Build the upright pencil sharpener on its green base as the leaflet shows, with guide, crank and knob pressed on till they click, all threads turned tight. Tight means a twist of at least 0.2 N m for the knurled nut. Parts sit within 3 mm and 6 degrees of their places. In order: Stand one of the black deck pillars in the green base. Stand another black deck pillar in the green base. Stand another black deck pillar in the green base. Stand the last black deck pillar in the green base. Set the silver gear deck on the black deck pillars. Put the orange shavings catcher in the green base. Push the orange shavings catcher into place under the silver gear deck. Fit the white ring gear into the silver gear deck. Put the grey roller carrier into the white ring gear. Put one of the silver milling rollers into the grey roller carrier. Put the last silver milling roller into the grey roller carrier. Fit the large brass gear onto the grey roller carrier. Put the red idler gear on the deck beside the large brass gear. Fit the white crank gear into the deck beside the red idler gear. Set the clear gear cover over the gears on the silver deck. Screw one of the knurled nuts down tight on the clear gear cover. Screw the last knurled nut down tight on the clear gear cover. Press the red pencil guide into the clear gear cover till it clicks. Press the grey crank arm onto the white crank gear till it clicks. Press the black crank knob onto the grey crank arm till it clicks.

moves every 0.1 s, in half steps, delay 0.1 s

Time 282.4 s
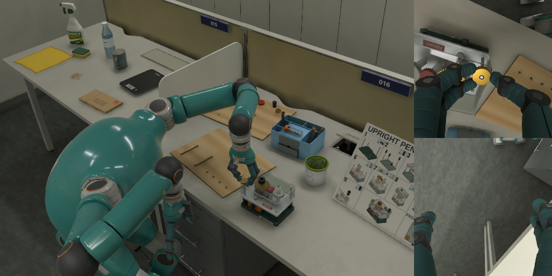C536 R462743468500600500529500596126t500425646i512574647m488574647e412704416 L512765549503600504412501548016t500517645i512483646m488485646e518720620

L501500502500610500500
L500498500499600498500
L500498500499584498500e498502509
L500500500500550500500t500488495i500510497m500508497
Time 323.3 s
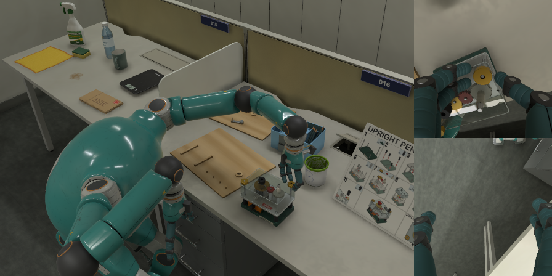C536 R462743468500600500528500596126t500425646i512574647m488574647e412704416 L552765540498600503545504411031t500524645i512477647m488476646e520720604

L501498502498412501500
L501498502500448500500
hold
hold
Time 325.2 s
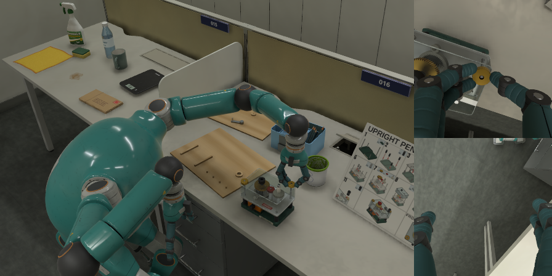C536 R462743468500600500528500596126t500425646i512574647m488574647e412704416 L552764541497600501589503455017t500517645i512484646m488483646e520719605

L500500500500506500500
L500500500500536500500
L498500501500572500500
L498500499500598500500
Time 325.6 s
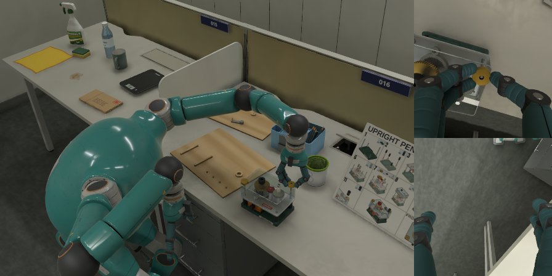C536 R462743468500600500528500596126t500425646i512574647m488574647e412704416 L552765541497600501587503451016t500517645i512484646m488483646e520719605

L498500499502610499500
L498500501501616498500
L498500501499618498500
L498500501500616500500
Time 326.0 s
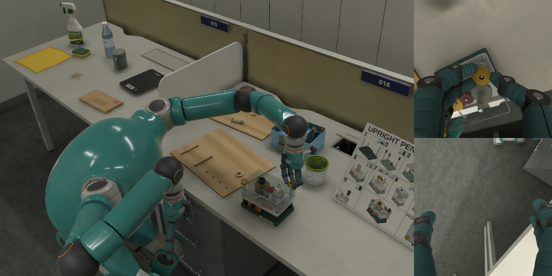C536 R462743468500600500529500596126t500425646i512574647m488574647e412704416 L552765540499600503520503402016t500517645i512484646m488483646e520720604

L499500502500616500500
L499500502500618500500
L499500502499618498500
L499500502501616498500
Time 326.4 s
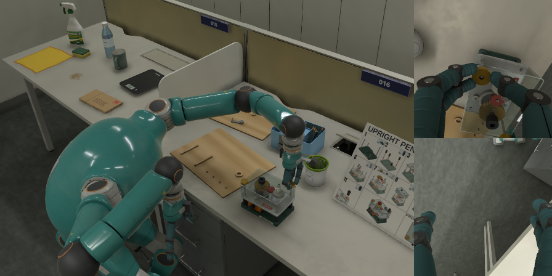C536 R462743468500600500528500596126t500425646i512574647m488574647e412704416 L552765540501600503447503415016t500517645i512484646m488484646e520721605

L499500504501616498500
L501500504500618500500
L501500504500618500500e499494511
L501500504500616500500
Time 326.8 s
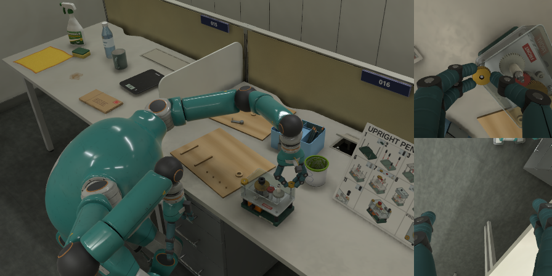C536 R462743468500600500528500596126t500425646i512574647m488574647e412704416 L551765541503600500400503497016t500517645i512484646m488484646e520722608

L502500501499614498500
L502500501499606498500
L502498501501588498500
L502500501502552499500
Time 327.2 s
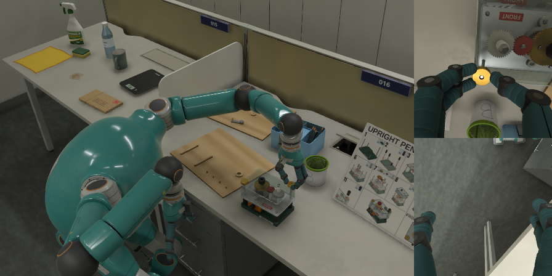C536 R462743468500600500528500596126t500425646i512574647m488574647e412704416 L551765541502600497431503573016t500517645i512484646m488484646e520722609

L502500499500520500500
hold
hold
L500500500500498500500t500489496i500508497m500509497
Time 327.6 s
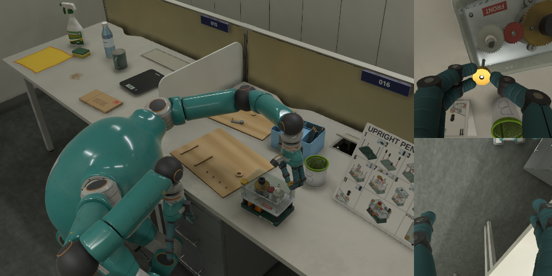C536 R462743468500600500528500596126t500425646i512574647m488574647e412704416 L551765541502600497451503587016t500517645i512484646m488484646e520722609

Lt500496499i500503499m500503499
Lt500501500i500499500m500499500
Lt500502500i500498500m500498500
Lt500503500i500497500m500497500
L502500499t500504500i500496500m500496500
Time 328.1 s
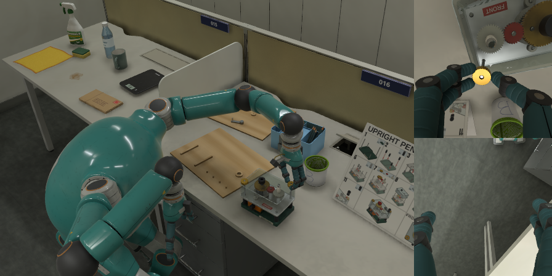C536 R462743468500600500528500596126t500425646i512574647m488574647e412704416 L551765541502600497450503587020t500519645i512483647m488482647e520722609

Lt500505500i500495500m500496500
Lt500503500
Lt500502500m500498500
hold
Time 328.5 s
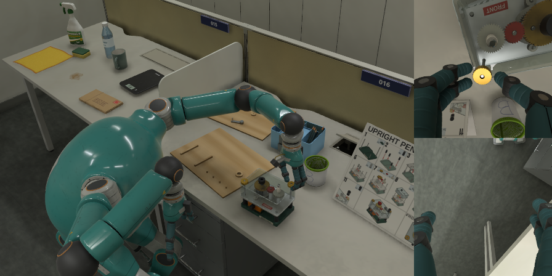C536 R462743468500600500528500596126t500425646i512574647m488574647e412704416 L552765541502600497450503587029t500524646i512478647m488478647e520722609

L498500501500494500500i500499500
L498500501500464500500
L500500500500428500500
L499500498500404500500
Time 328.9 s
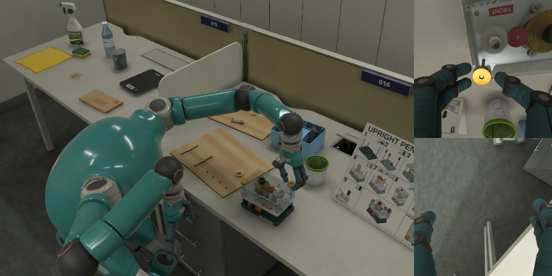C536 R462743468500600500528500596126t500425646i512574647m488574647e412704416 L551765541502600498435503576031t500525646i512477647m488477647e520722609

L499500498499390502500
L499500498499384502500
L499500498500382500500
L499500498500382500500
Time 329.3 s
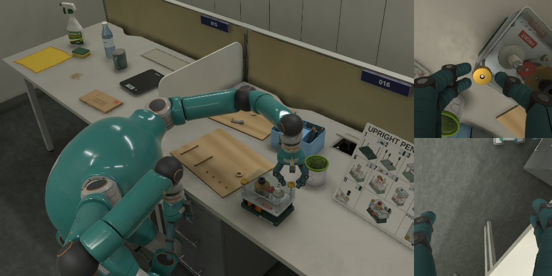C536 R462743468500600500528500596126t500425646i512574647m488574647e412704416 L551765541503600500401503515031t500525646i512476647m488477647e520721608

L499500498500384500500
L501500498501384502500
L501500498499384502500e500494492
L502500499498382501500
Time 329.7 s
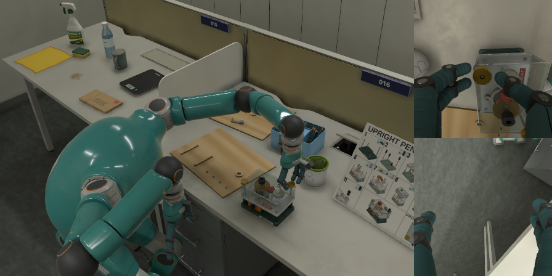C536 R462743468500600500528500596126t500425646i512574647m488574647e412704416 L552765540501600503433503426031t500525646i512476647m488477647e520721606

L502500501500382500500
L502498499500382500500
L502500499501384502500
L502500499501384502500
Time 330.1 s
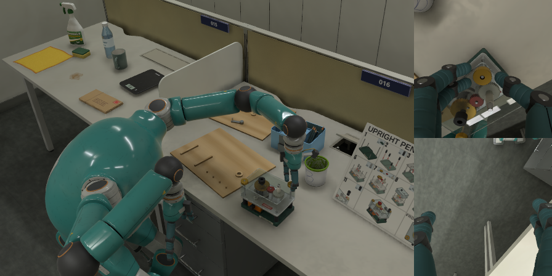C536 R462743468500600500529500596126t500425646i512574647m488574647e412704416 L552764540499600503514503401031t500525646i512476647m488477647e520720605

L502500501500384500500
L501500502500394500500e499490504
L501500502500412500500
L500500500500448500500
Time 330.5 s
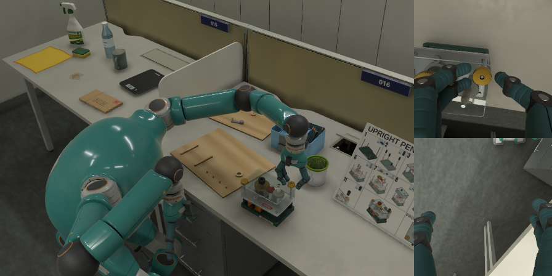C536 R462743468500600500528500596126t500425646i512574647m488574647e412704416 L552764541497600502582504442031t500525646i512476647m488477647e520719605

hold
hold
hold
L500500500500500500500t500495500i500505500m500505500
hold
